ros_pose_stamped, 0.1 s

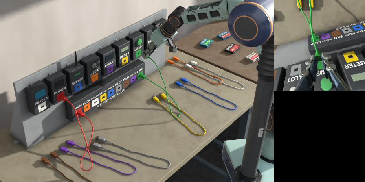R 616 374 218, 44 37 -82, -65 76 -1, 15. Base. Camera -1042 616 1209, 81 -9 -58, -12 -99 0
pose: {position: {x: 0.6158, y: 0.3739, z: 0.2184}, orientation: {x: -0.332, y: 0.894, z: 0.102, w: 0.284}}
gripper: {position: 0.0147}
base: {forward: 0.0000, left: 0.0000, turn_left: 0.000}

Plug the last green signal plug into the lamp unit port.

pose: {position: {x: 0.6180, y: 0.3757, z: 0.2174}, orientation: {x: -0.331, y: 0.893, z: 0.101, w: 0.286}}
gripper: {position: 0.0000}
base: {forward: 0.0001, left: 0.0001, turn_left: 0.000}
